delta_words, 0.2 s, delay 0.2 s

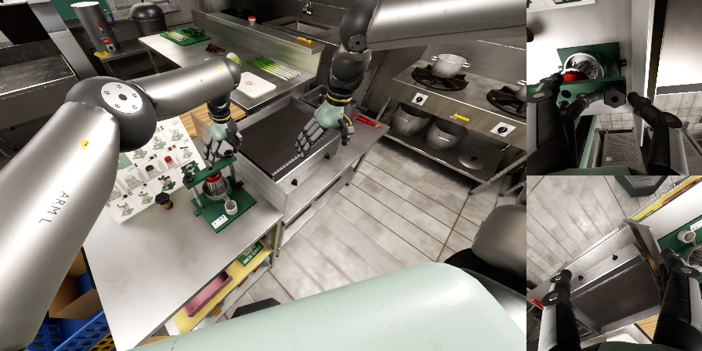R 183 395 439, 0 100 0, -97 0 -24, 126, tips 0 -75 145, 23 74 147, 0 74 147, -23 74 147. L -131 500 516, 0 100 -1, 84 1 54, 38, tips 0 29 145, 23 -78 145, 0 -27 146, -23 -78 145. Base. Camera 727, 0 78 63, 100 0 0

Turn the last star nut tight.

R right 0 tipaway 0 L right 1 near 1 ccw 53 open 1t500501500i500478487m500500500r500478486 B500500500
